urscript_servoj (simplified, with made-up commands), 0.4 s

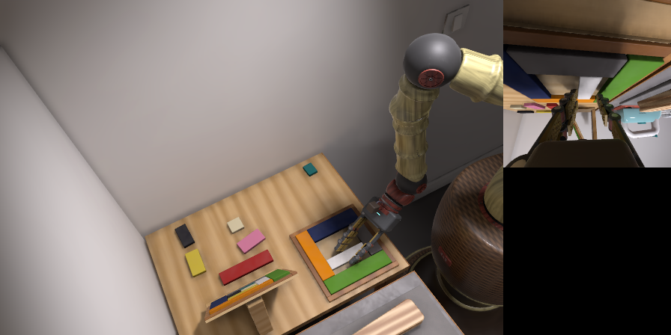R joints 33 20 40 128 136 58 -8, 474 -90 42, 76 22 -61, -28 96 -1, 40. Torso joints 178. Base. Camera 760 414 1239, -8 -61 -79, -94 31 -14
servoj([0.5729, 0.3538, 0.6997, 2.2322, 2.3651, 1.0106, -0.1391])
rq_move(177)
set_torso([0.178])
set_base([0.000, 0.000, 0.0000])

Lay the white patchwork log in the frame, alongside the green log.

servoj([0.5188, 0.3390, 0.7200, 2.2490, 2.4229, 1.0321, -0.1475])
set_base([0.000, 0.000, -0.0005])
